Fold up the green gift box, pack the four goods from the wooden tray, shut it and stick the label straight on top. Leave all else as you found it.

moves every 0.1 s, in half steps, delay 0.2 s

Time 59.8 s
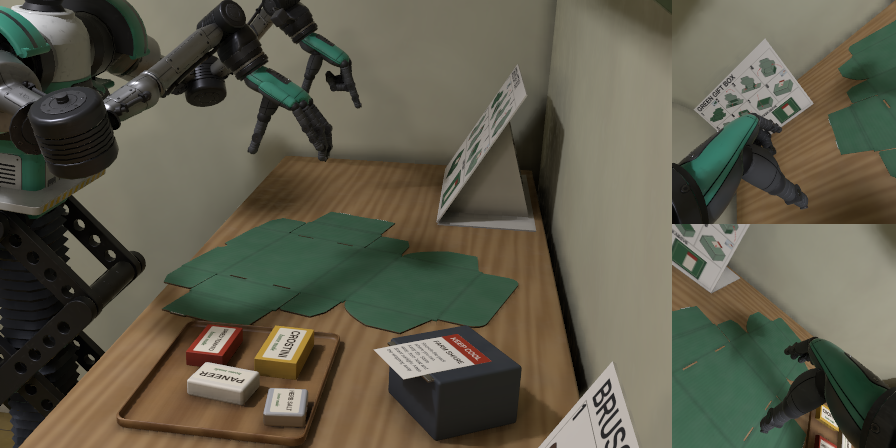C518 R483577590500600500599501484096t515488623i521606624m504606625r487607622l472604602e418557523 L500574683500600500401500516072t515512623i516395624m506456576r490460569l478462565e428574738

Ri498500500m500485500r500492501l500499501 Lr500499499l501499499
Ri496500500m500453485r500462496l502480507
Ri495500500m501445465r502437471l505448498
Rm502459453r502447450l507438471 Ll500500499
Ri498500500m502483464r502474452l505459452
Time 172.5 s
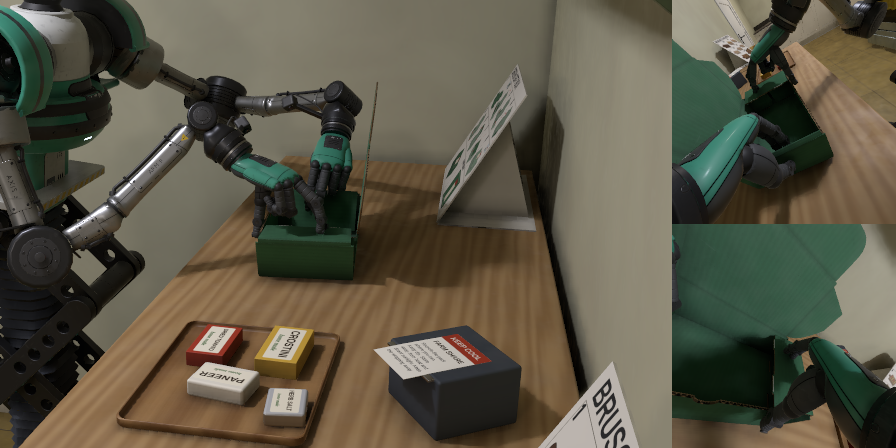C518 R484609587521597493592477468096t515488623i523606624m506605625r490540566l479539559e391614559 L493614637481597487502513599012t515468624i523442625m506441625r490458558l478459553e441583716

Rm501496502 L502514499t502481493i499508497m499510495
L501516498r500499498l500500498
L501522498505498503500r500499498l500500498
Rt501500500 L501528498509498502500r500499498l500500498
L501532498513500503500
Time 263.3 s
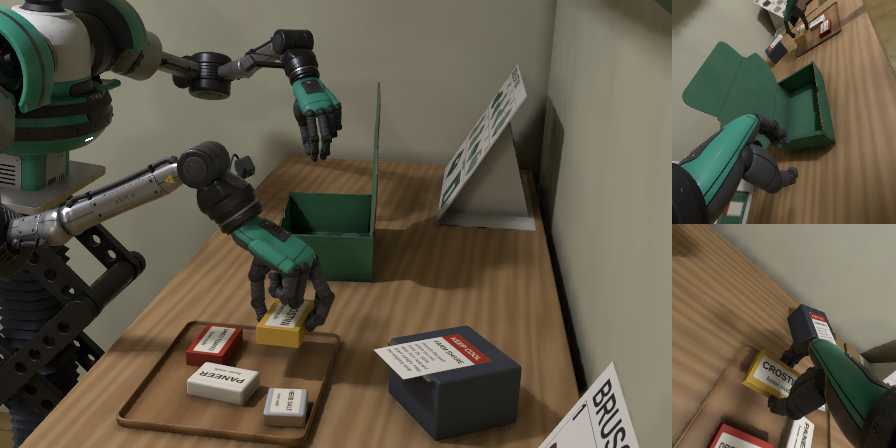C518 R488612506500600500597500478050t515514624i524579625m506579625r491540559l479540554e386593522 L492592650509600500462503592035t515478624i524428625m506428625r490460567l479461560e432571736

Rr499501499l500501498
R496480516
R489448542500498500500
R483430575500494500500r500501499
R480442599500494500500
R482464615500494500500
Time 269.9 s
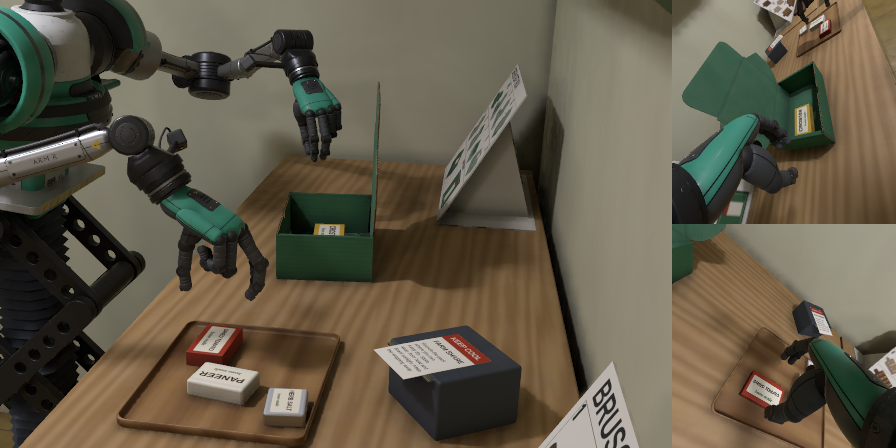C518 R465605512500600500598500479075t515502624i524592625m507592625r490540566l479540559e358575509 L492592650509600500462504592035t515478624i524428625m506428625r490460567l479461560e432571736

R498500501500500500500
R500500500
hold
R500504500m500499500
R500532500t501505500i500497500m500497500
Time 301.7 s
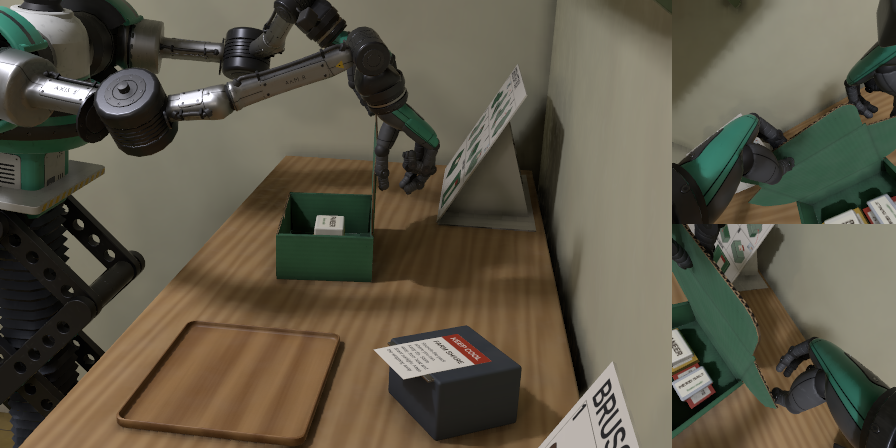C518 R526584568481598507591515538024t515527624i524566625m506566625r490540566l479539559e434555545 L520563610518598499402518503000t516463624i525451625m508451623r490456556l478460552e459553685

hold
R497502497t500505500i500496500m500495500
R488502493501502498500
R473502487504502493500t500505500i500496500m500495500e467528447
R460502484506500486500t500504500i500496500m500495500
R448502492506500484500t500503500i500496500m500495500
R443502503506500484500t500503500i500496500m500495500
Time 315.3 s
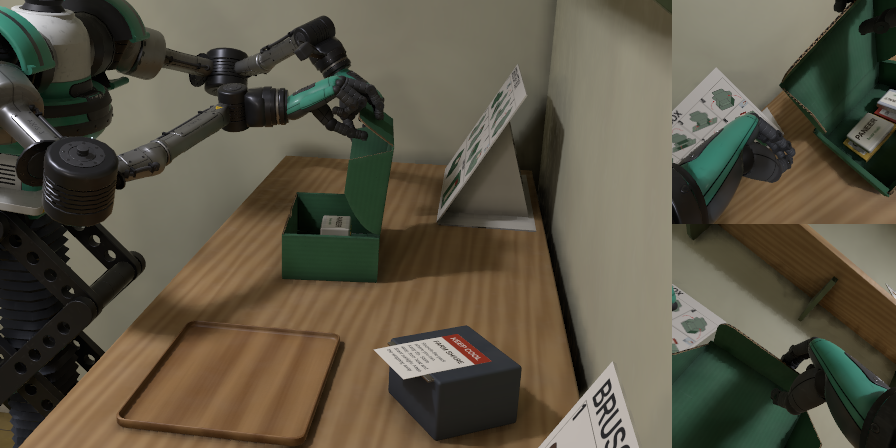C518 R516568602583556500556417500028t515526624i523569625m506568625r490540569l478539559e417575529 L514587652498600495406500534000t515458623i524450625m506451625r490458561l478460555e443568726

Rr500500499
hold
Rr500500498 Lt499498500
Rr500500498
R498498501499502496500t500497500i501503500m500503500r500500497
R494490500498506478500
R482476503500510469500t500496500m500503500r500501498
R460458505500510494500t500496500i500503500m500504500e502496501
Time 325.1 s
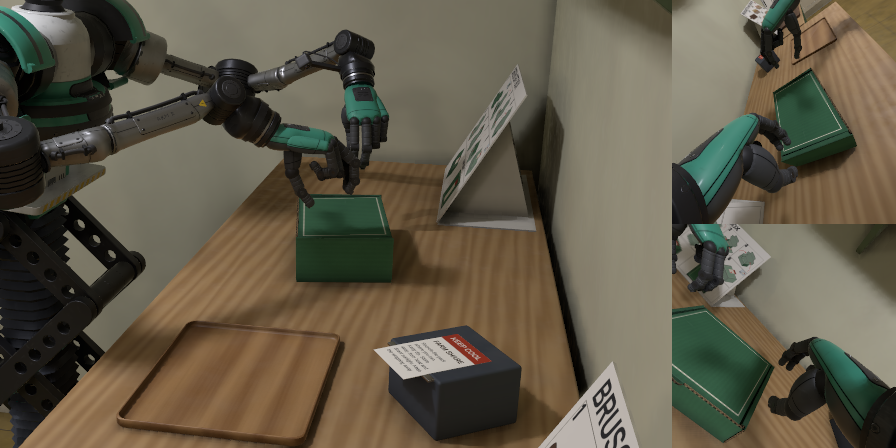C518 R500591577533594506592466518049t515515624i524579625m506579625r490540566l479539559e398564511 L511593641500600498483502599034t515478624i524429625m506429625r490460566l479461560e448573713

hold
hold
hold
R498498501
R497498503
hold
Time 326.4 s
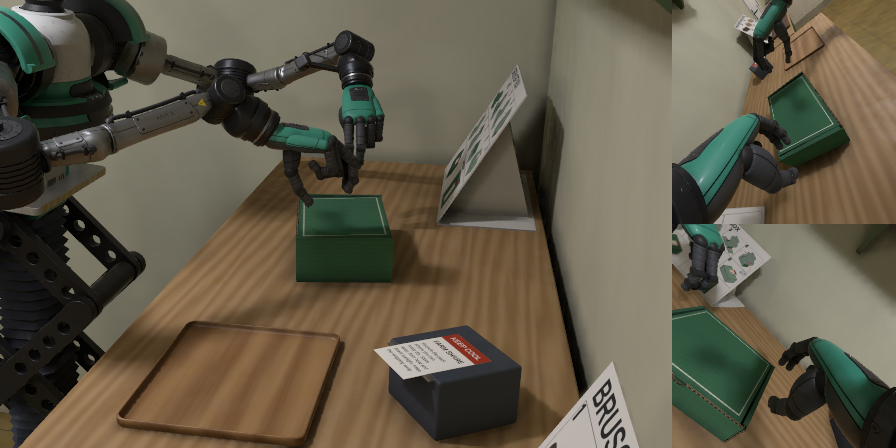C518 R499590577533594506592466518049t515515624i524579625m506579625r490540566l479539559e398564511 L510593642500600496489504599036t515479624i524428626m506428625r490460566l479461560e448573714

L502500514 B500493500
L502500516 B500492500
L503500520 B500491500
L504498522 B500489500
L504498522 B500488500
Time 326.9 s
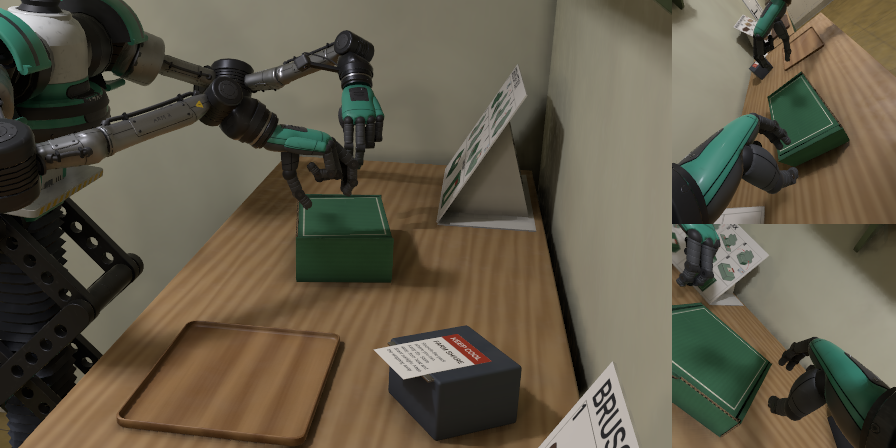C518 R499590574533594506592466518049t515515624i524579625m506579625r490540566l479539559e398564509 L510593642500600496489504599036t515479624i524428626m506428625r490460566l479461560e446573713

L504500524 B500487500
L505500526 B500486500
L504500530 B500485500
L505500532 B500484500
L505500532 B500483500
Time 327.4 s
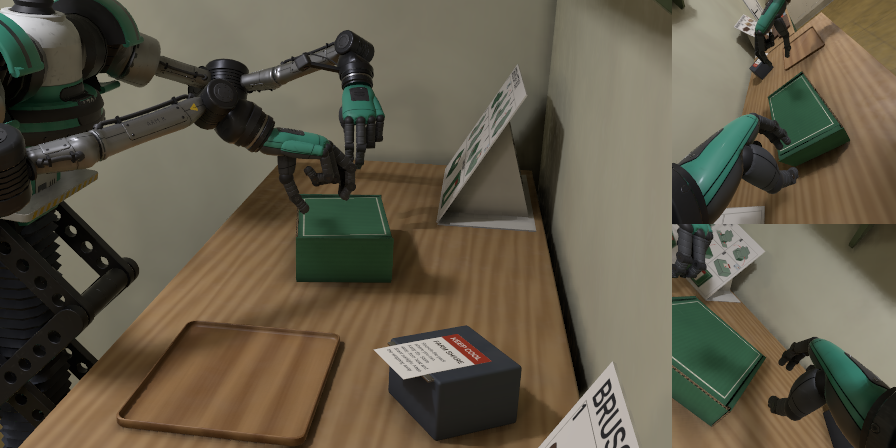C518 R498590568533594506592466518049t515515624i524579625m506579625r490540566l479539559e397564503 L510593642500600496489504599036t515479624i524428626m506428625r490460566l479461560e444572710

L505498534 B500483500
L505498534 B500483500
L506498536 B500482500
L506500538 B500481500
L506500536 B500481500
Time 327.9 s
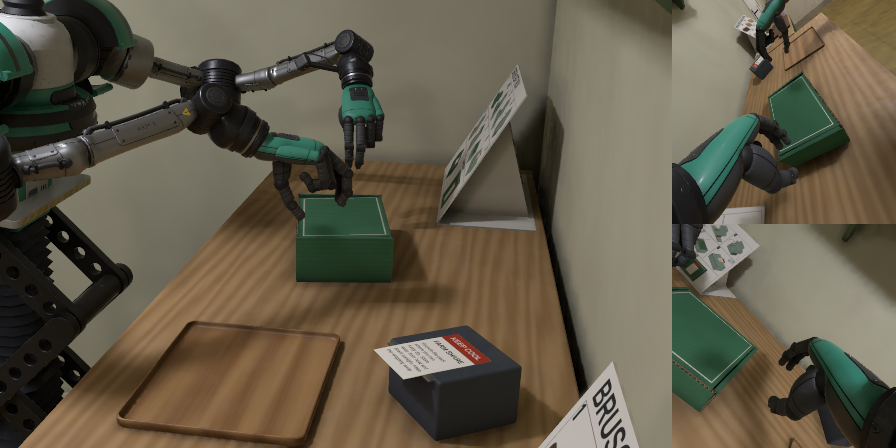C518 R496590560534594506592466518049t515515624i524579625m506579625r490540566l479539559e395564494 L510593642500600496489504599036t515479624i524428626m506428625r490460566l479461560e441572705

L505500534 B500482500
L506500536 B500482500
L506500538 B500482500
L506500536 B500482500
L505500534 B500482500
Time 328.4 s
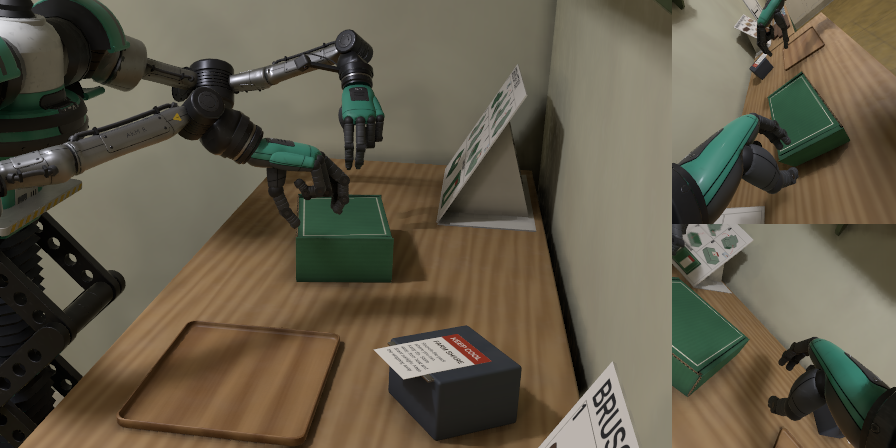C518 R495590550534594506592466518049t515515624i524579625m506579625r490540566l479539559e394564485 L510593642500600496489504599036t515479624i524428626m506428625r490460566l479461560e438571699

L505498532 B500483500
L505498534 B500484500
L505498532 B500485500
L504500530 B500485500
L505500526 B500486500
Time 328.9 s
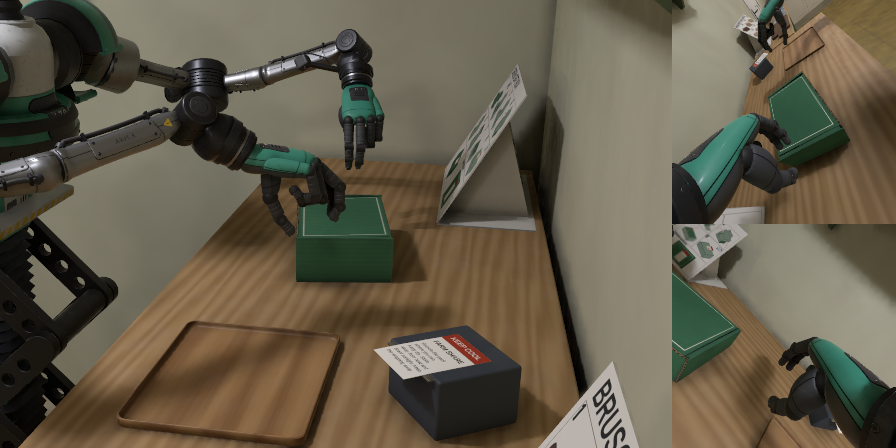C518 R494590543534594506592466518049t515515624i524579625m506579625r490540566l479539559e392564477 L510593642500600496489504599036t515479624i524428626m506428625r490460566l479461560e436570692

L504500524 B500487500
L504500522 B500488500
L504500522 B500489501
L503498520 B500491500
L503498518 B500492500
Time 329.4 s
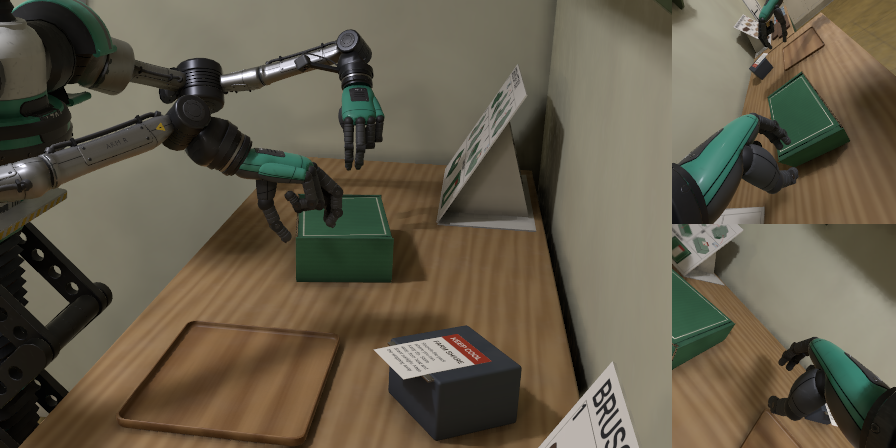C518 R493590535534594506592466518049t515515624i524579625m506579625r490540566l479539559e391564470 L510593642500600496489504599036t515479624i524428626m506428625r490460566l479461560e434569687

L502500514 B500493500
L501500510 B500495501
L500498506 B500497500
B500498500
L501500504
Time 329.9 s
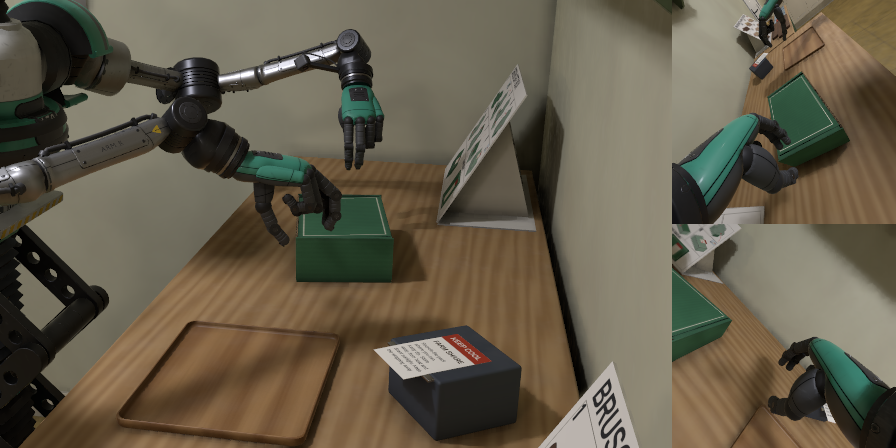C518 R492590532534594506592466518049t515515624i524579625m506579625r490540566l479539559e391564466 L510593642500600496489504599036t515479624i524428626m506428625r490460566l479461560e433569683

hold
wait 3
Rt500496501i499505501m500494498
Rt500488501i497514501m499479487
Rt500480500i495518500m499468468
Rt500479499i494517499m500474460
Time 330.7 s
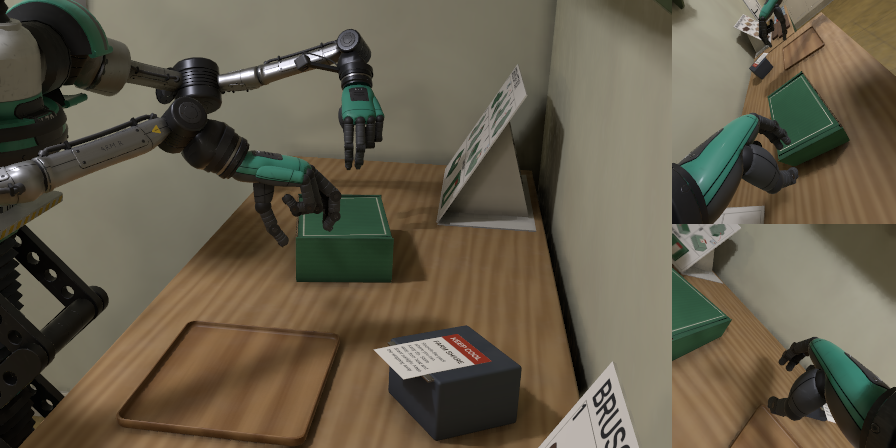C518 R492590532533594506592466518050t515514624i523580626m506578625r490540566l479539559e391564466 L510593642500600496489504599036t515479624i524428626m506428625r490460566l479461560e433568683

Rt500484498i494513498m501487469
Ri496508498m501496484
Rm501498493
Rm500500494
R500500494t500502501i500498501m500500496
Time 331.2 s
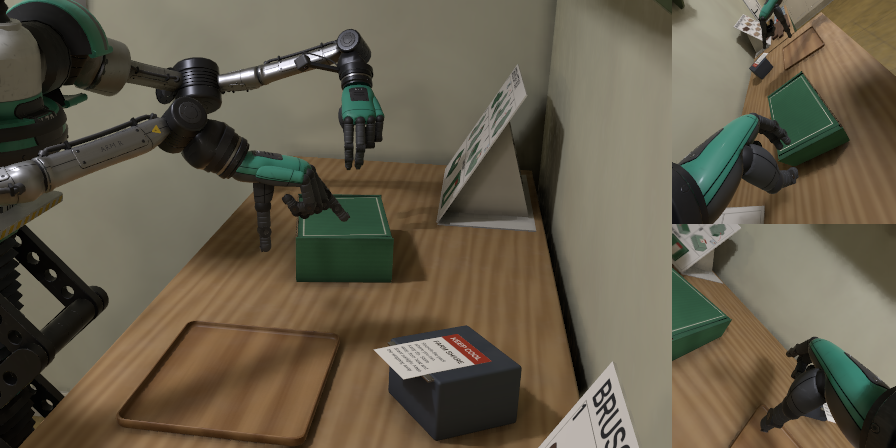C518 R492590532533594506592466518070t515489623i515604624m506544580r490540566l479539559e391564466 L510593642500600496489504599036t515479624i524428626m506428625r490460566l479461560e433568683

R500502471502498493500
R499504444505496486500t500505501i500495501
R497506430504496484500t500504501
R499506428503494482500t500504501i500498500
R499506430505494482500t500503501i500501500
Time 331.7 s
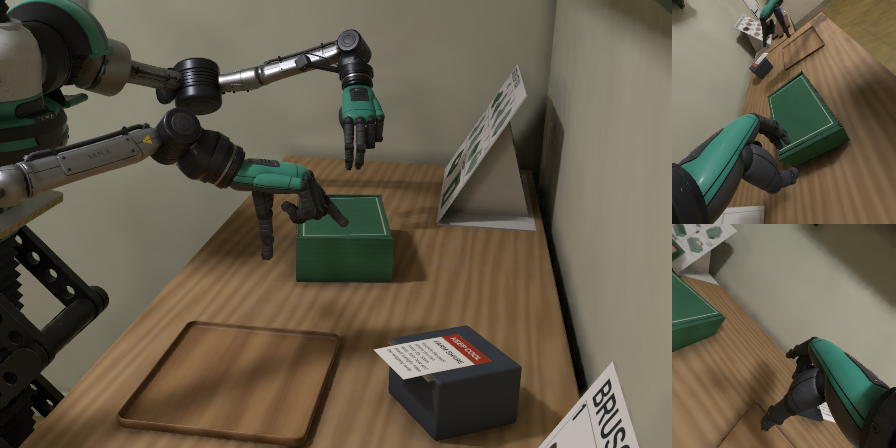C518 R492591527537592508590462519068t515490624i515601625m506543574r490540566l479539559e386564464 L510593642500600496489504599036t515479624i524428626m506428625r490460566l479461560e433568683

R501508429506494484500t500511503i500493502m500500497r500500498l500501498
R501508429506496484500t500502500i500501499m500501500r500500501l500500501
R503508429504496484500t500503499i500498499m500500501r500500501
R503510429504496484500t500502498i500503498
R505508434504496484500t500502499i500499499
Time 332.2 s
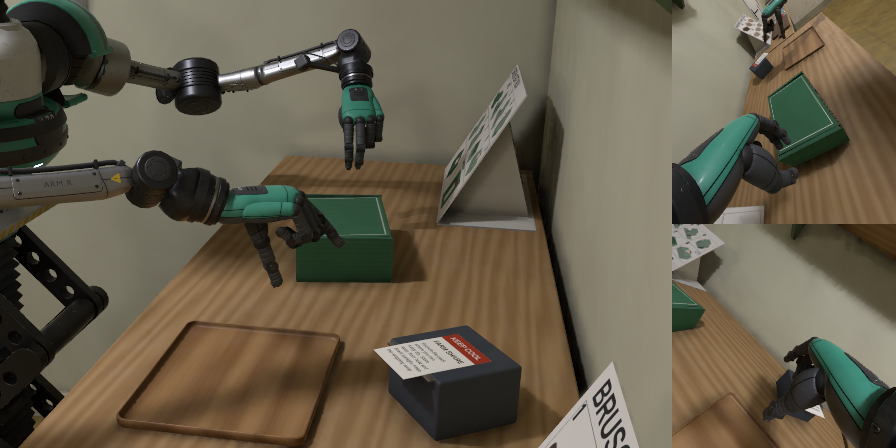C518 R493593508551585514582447521055t515499626i515593627m506544573r490540565l478539559e373560459 L510593642500600496489504599036t515479624i524428626m506428625r490460566l479461560e433568683

R503508451505496488500t500503500i500497500
R503504466504496491500t500503500i500495500
R503504474502498493500t500507501i500494501m500500499r500500499l501501499
R504504476500498494500t501517500i501484500m500500497r500500497l501501498e503478497
R502504479503498495500t500501500i500498500m500500499r499500500l501500500e508468498
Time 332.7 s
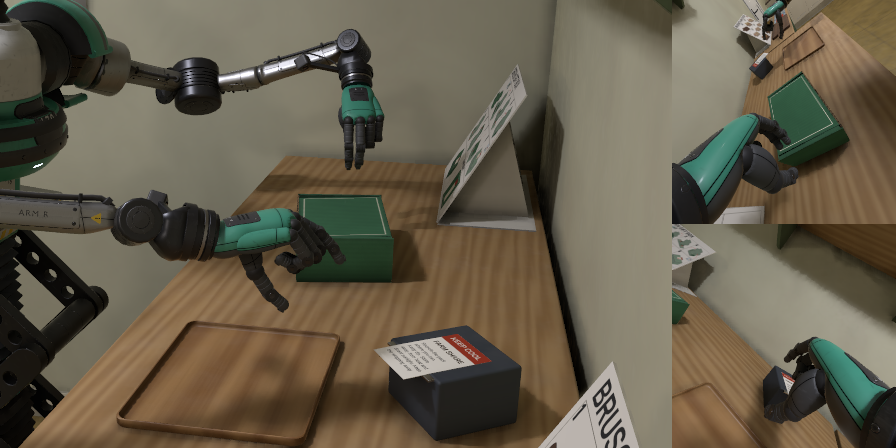C518 R495594496559579519576438521050t515502625i515591626m506543575r490540566l478539560e368556458 L510593642500600496489504599036t515479624i524428626m506428625r490460566l479461560e433568683

R505504465504498491500t500507499i500492499m500500499r500500499l500500499e510462497
R506514446505498488500t499497499i499503499m500500502r500500501l500500501e512474499
R511514435504496484500r500500501
R510520433505496486500i500503500
R513522436504496484500t500502500i500497500
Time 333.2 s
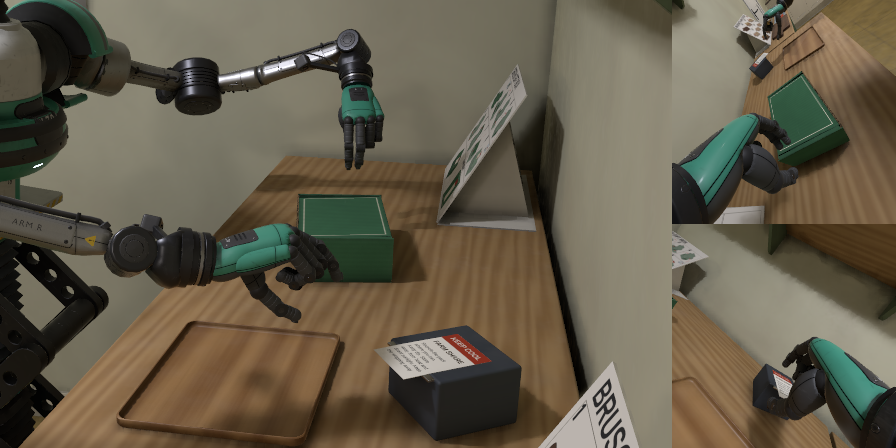C518 R497595486565573522570431521035t515512624i515581625m506543574r490540565l479539559e370550457 L510593642500600496489504599036t515479624i524428626m506428625r490460566l479461560e433569683

R518524439504496484500t501508500i501491500m500500498r500500499l500500499
R525526441504496484500t500505500i500495500m500500499r500500501l500499500
R533530445506496484500t501509499i501492499r500500499l500500499
R534532457504496484500t499500500i500499500m500500501r500500501l500500501
R532528472503496487500t500502500i500497500
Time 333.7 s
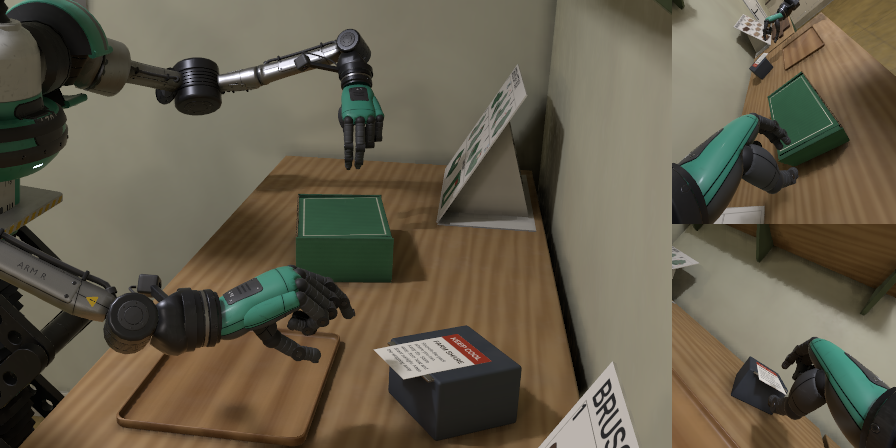C518 R502601470573563527559422521029t515516624i515577625m506544573r490540566l479539559e378552459 L510593642500600496489504599036t515479624i524428626m506428625r490460566l479461560e433569683

R529524486503498489500t501510499i501489499m500500498r500500498l500500499
R528522494503498489500t500504500i499498500m500500501r500501500l501500500
R520518499t500509499i500492499m500500499r500500499l501500499
Rt499497501i499504501m500500502r500500501l500500501
Rm500500501
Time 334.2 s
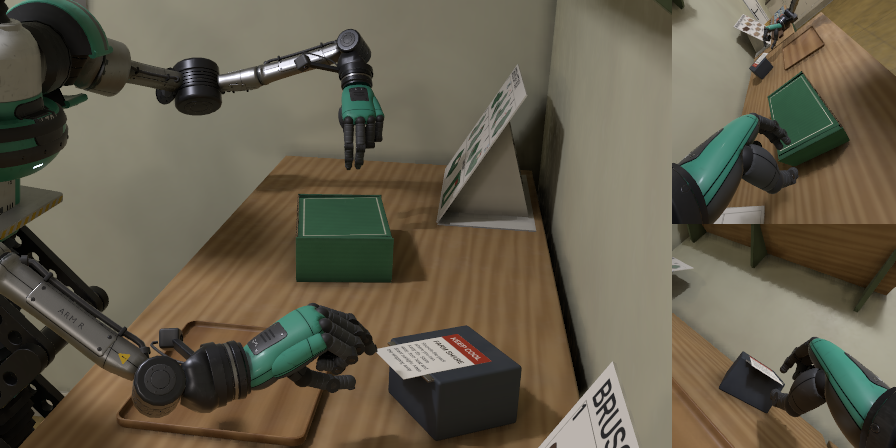C518 R510607466578553532549415520017t516524624i516569625m506543573r490540565l479539559e393560466 L510593642500600496489504599036t515479624i524428626m506428625r490460566l479461560e433569683

hold
hold
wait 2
R502498499
R501498498
hold
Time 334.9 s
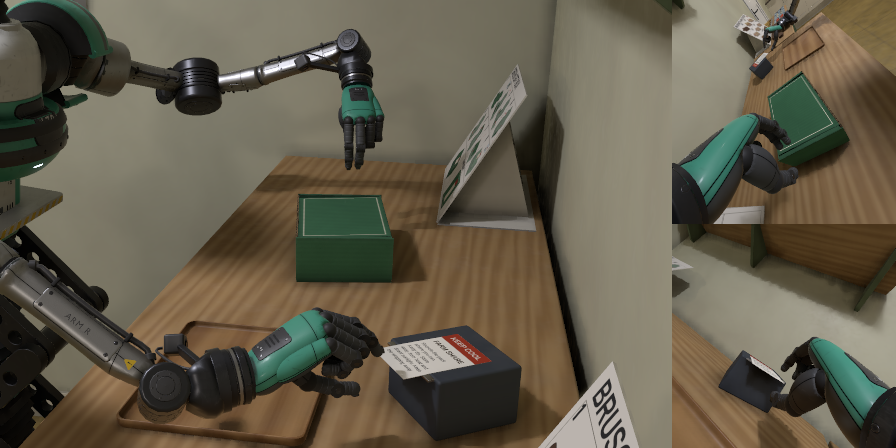C518 R511608466578553532549415520021t515522625i515572626m506543574r490540566l478539560e394561467 L510593642500600496489504599036t515479624i524428626m506428625r490460566l479461560e433569683

hold
hold
R516500514t501506500i500495500
R534500526
R543502529t500506500i500494500
R541504520500502500500t500505500i500494500
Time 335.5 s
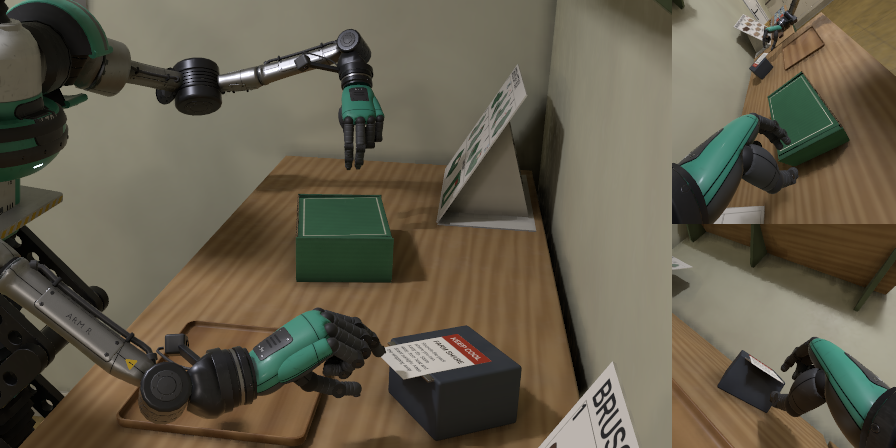C518 R511608465578553532549415520021t515522625i515571626m506543574r490540566l478539560e395562467 L510593642500600496489504599036t515479624i524428626m506428625r490460566l479461560e433569683

R525502510t500504500i500495500
Rt500504499i500495499m500500499r500500499l501500499
Rt500501500i500499500m500501500r500500501l501500500
Rt500503499i501496499m500500499r500500499l500500499
Rt500504499i501495499m500500497r500500497l500500498
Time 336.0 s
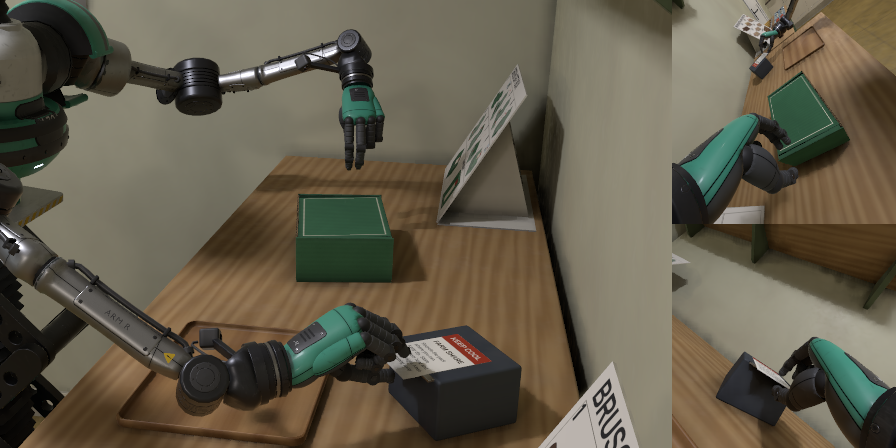C518 R519609470579553532550415519007t515531624i515562625m506543574r490540566l478539560e402564472 L510593642500600496489504599036t515479624i524428626m506428625r490460566l479461560e433569683

Rt499503500i500496500m500500501r499500500l500500501
Rt500502501i500498501m500500501r500500501l500500501
Rt500502501i500498501m500500502r500500502
Rt500504500i500495500
Rt500505500i501494500
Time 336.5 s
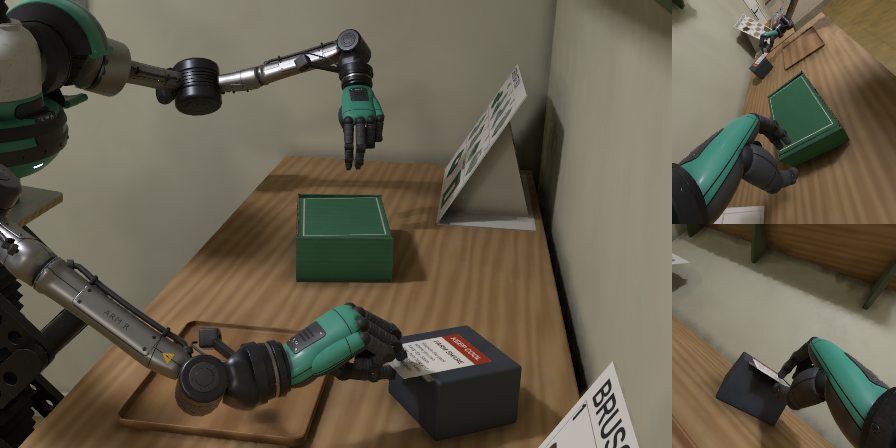C518 R519608470579553531549415519001t515535624i516557625m506543573r490540565l479539559e402564472 L510593642500600496489504599036t515479624i524428626m506428625r490460566l479461560e433569683

Rt500505500
Rt500501499i500498499
Rt500505498i501494498m500500498r500500499l501500499
Ri501493497m500500497r500500497l501500497
Rt500506498m500500497
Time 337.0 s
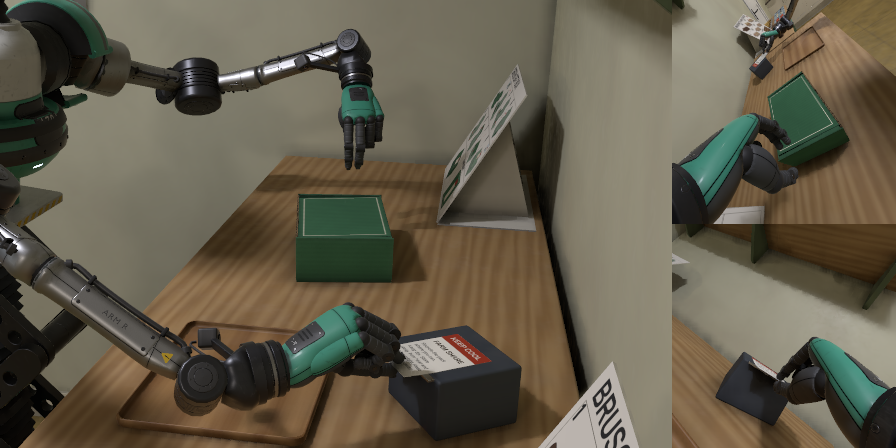C518 R519608470579553531549415519000t515538625i517554626m506543574r490540566l478539560e402564472 L510593642500600496489504599036t515479624i524428626m506428625r490460566l479461560e433569683

Rm500500497r500500497
Ri501494498m500500497r500500497l500500498
Rm500500497l500500498
Rt501505499m500500497r500501498l500501498
Rr500501498
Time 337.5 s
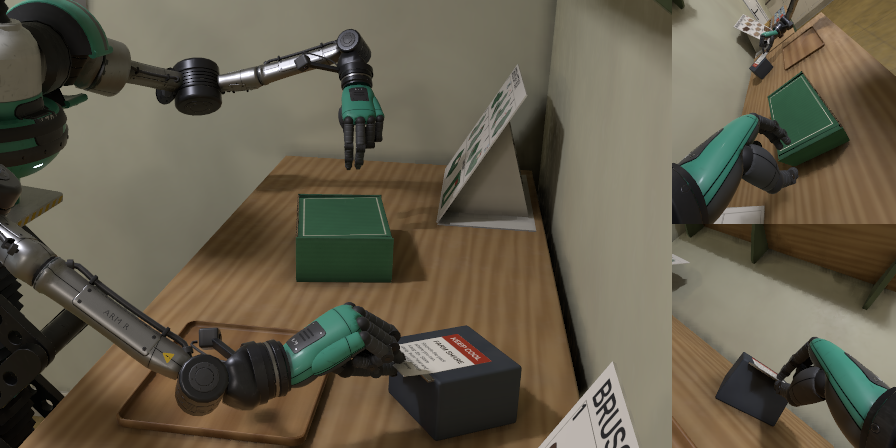C518 R519608470579553531549415519000t515539624i516553625m506544570r490540562l479539556e402564472 L510593642500600496489504599036t515479624i524428626m506428625r490460566l479461560e433569683

Rl500501499
R498500501r500501499l500501499
hold
hold
R498492501
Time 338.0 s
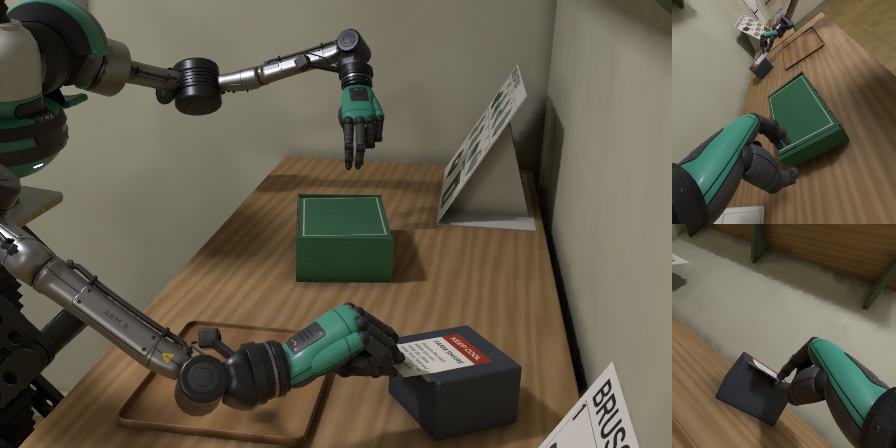C518 R519608470579553531549415519000t515539624i516553626m506544567r490541559l478541554e402564472 L510593642500600496489504599036t515479624i524428626m506428625r490460566l479461560e433569683

R496484499
R496472499
R493460498e485470483
R491446496
R489438497
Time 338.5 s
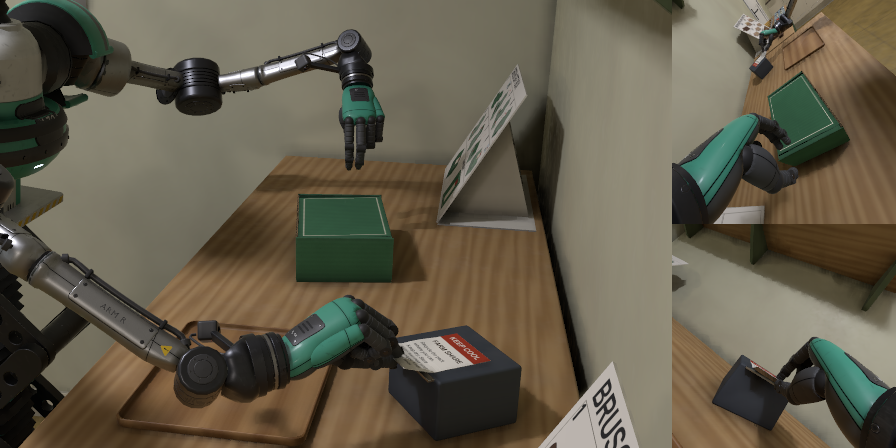C518 R519605470579553531550415519000t515540624i517552625m506544567r490541559l478541554e400563471 L510593642500600496489504599036t515479624i524428626m506428625r490460566l479461560e433569683

R488432495
R488426495
R484422494
R482424503
R486444539500502500500
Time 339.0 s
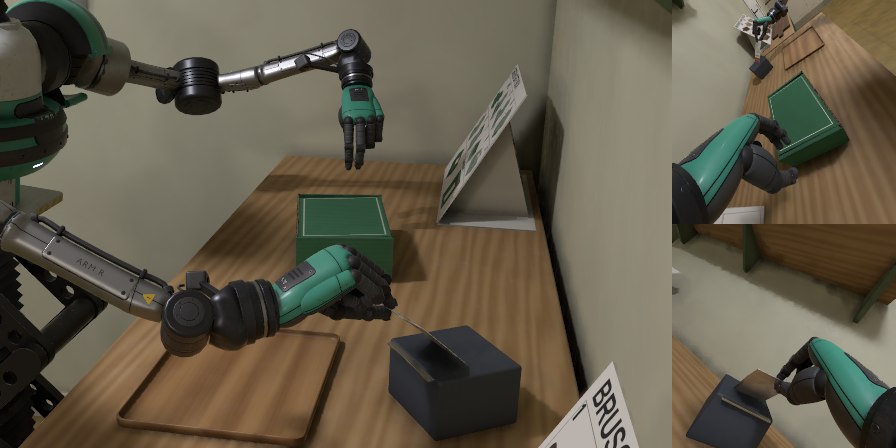C518 R516589469579553531550415520000t515540624i517552625m506544567r490541559l478541554e393553465 L510593642500600496489504599036t515479624i524428626m506428625r490460566l479461560e433568683

R492468583500506500500e463490485
R496490611500508500500e475504490
R497496617500508500500
R497500615500508500500
R495500616499506498500
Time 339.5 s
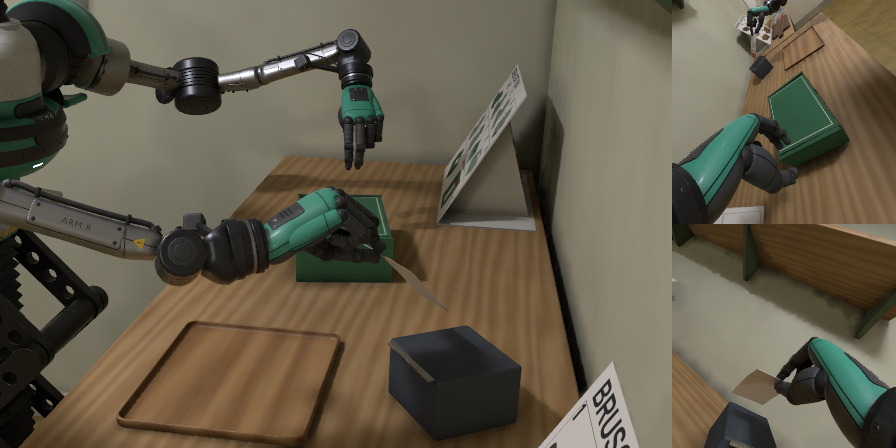C518 R513579485580553528550415517000t515540624i517552625m506544567r490541559l478541554e384549461 L510593642500600496489504599036t515479624i524428626m506428625r490460566l479461560e433568683

R495500616499506498500e514518506
R495502618499506498500e530504510
R497502615500508500500
R495506616500510500500
R494504614500510500500
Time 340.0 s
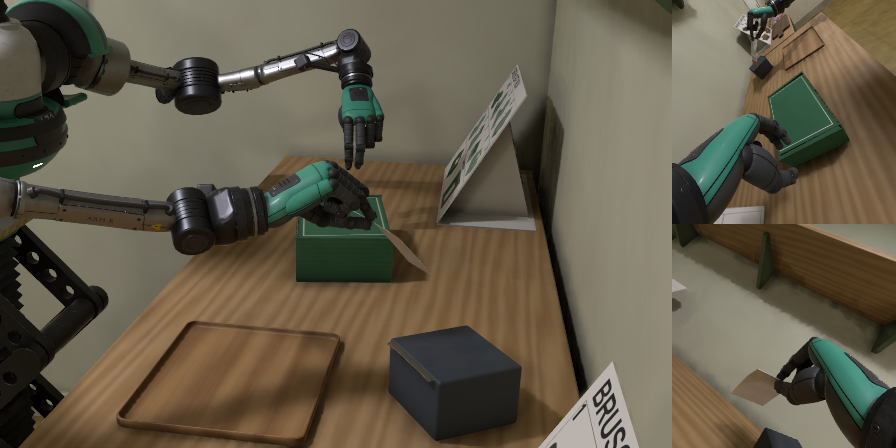C518 R512579513582553523551415514000t515540624i517552625m506544567r490541559l478541554e385554462 L510593642500600496489504599036t515479624i524428626m506428625r490460566l479461560e433568683

R494506614498510501500
R496504613498508501500
R495504616500508500500t502505498e571504547
R494506614500508500500e573508554
R492506614500508500500e573512563
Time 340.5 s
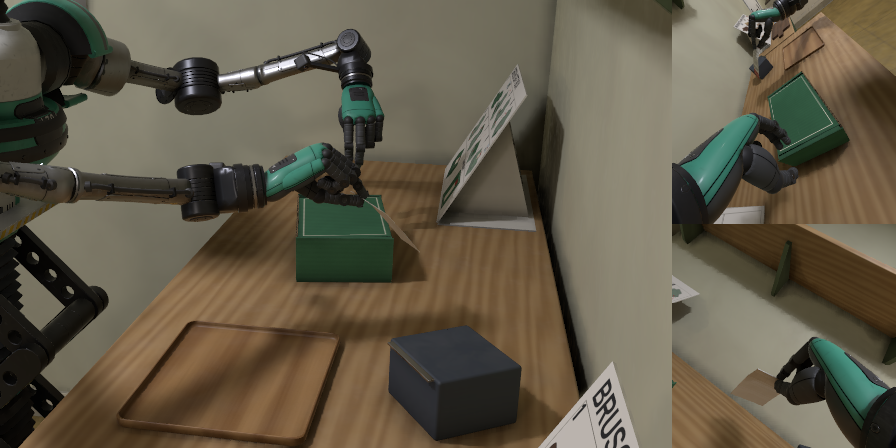C518 R510580541583553516552415510000t515540624i517552625m506544567r490541559l478541554e399555468 L510593642500600496489504599036t515479624i524428626m506428625r490460566l479461560e433568683

R494508614500510500500e572518571
R494506614500510500500e568520581
R492506614500508500500e564522588
R490506615500508500500
R490508615499508498500e544550598
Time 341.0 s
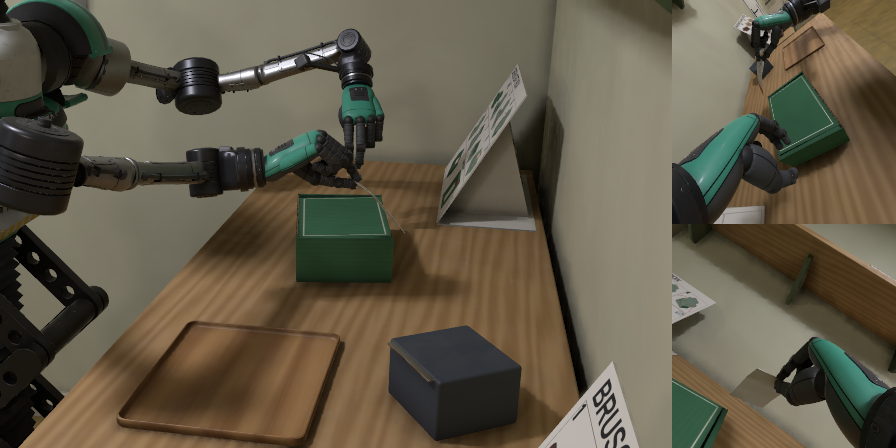C518 R508582570584553510553415506000t516540624i517551625m506544567r490541559l478541554e417558485 L510593642500600496489504599036t515479624i524428626m506428625r490460566l479461560e433568683

R490508615499508498500e527576605
R488512613500508500500e512590609
R488510605500508500500e501582610
R490506569e496552574
R495502528499502498500
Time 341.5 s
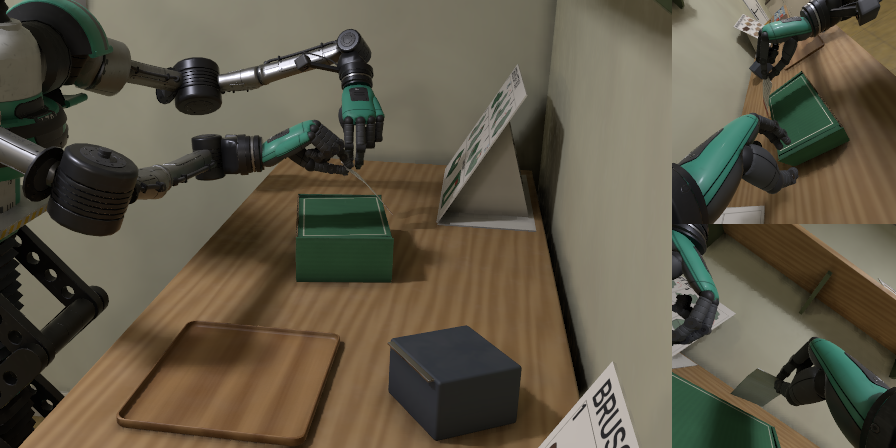C518 R505585598584553504553415502000t516540624i517551625m506544567r490541559l478541554e426572510 L510593642500600496489504599036t515479624i524428626m506428625r490460566l479461560e433568683

hold
hold
hold
hold
hold
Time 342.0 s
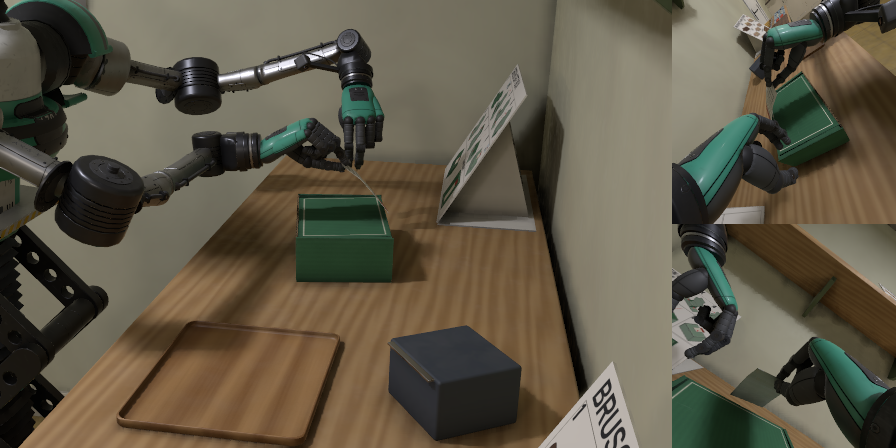C518 R504585604585553502553415501000t516540624i517551625m506544567r490541559l478541554e425579519 L510593642500600496489504599036t515479624i524428626m506428625r490460566l479461560e433568683

R500498500
R502498499
hold
hold
hold
R482498503500502500500
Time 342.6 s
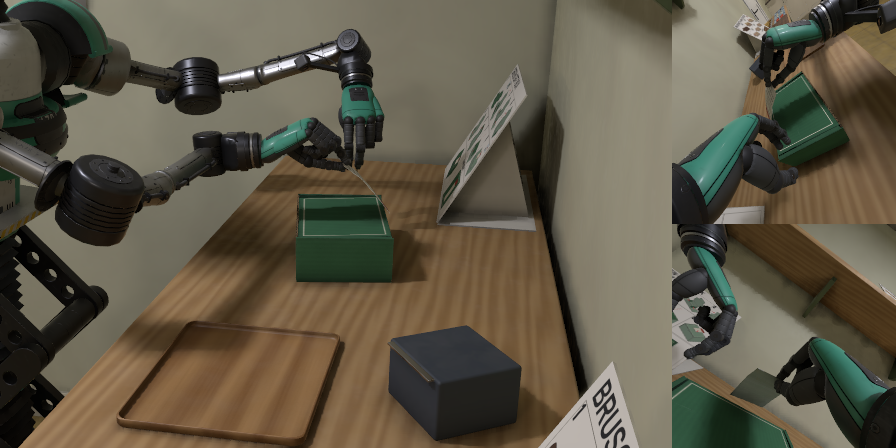C518 R505585604585553502553415501000t516540624i517551625m506544567r490541559l478541554e425578519 L510593642500600496489504599036t515479624i524428626m506428625r490460566l479461560e433568683

R468500505500504500500e491522505
R470512504e483534505
R482526501e482534503
R483538498e485526500
R475548501e487522497
R473550499
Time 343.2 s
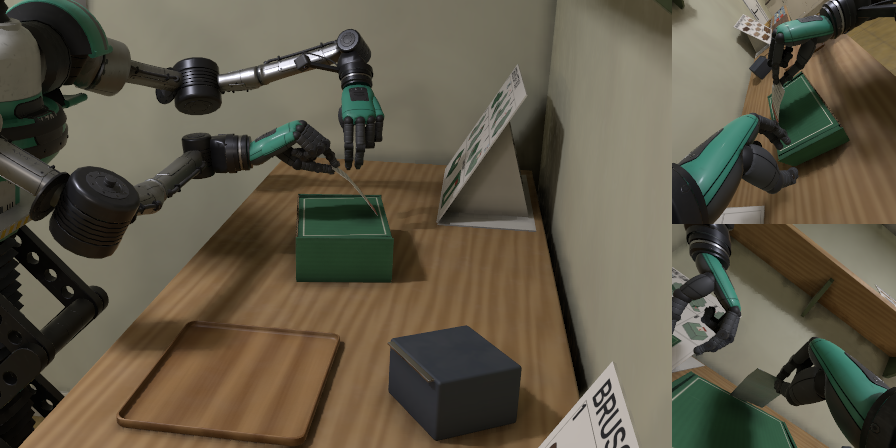C518 R500587604585553501553415500000t516540624i517551625m506544567r490541559l478541554e423583520 L510593642500600496489504599036t515479624i524428626m506428625r490460566l479461560e433568683

R473546499
R477540500
R484532500
R492518500
hold
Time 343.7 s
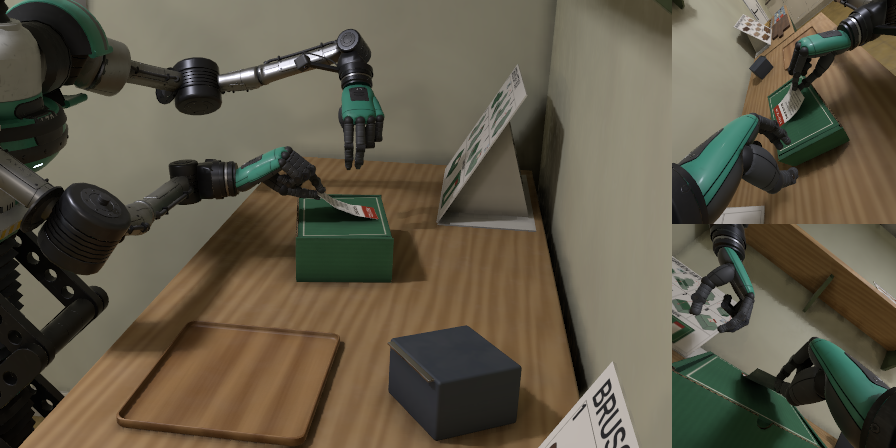C518 R494599604585553501553415500000t516540624i517551625m506544567r490541559l478541554e419589519 L510593642500600496489504599036t515479624i524428626m506428625r490460566l479461560e433568683

hold
R499500502500502500500 L501504452
R499500504500504500500 L502512402
R499500504500506500500 L501518369
R501500502 L502524373
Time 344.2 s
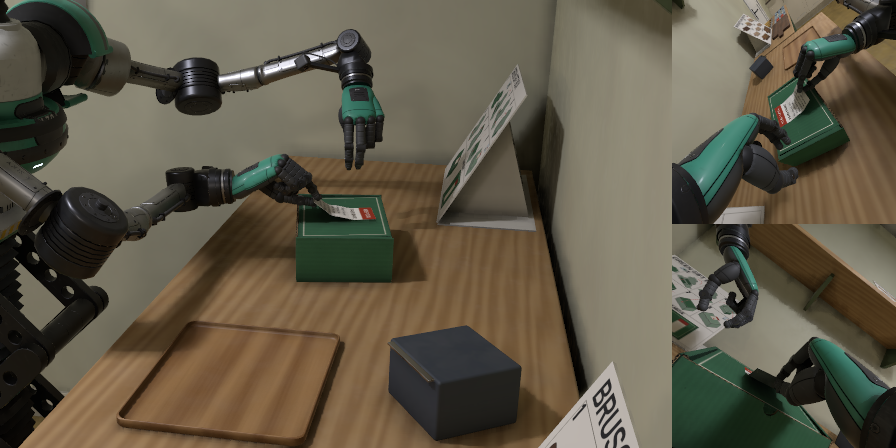C518 R493601605585553500553415500000t516540624i517551625m506544567r490541559l478541554e419590520 L510593640500600496488504599036t515479624i524428626m506428625r490460566l479461560e433569682

R499498504500502500500 L500536380
L497546393
L497542430
R499500498 L498532471
L499524498
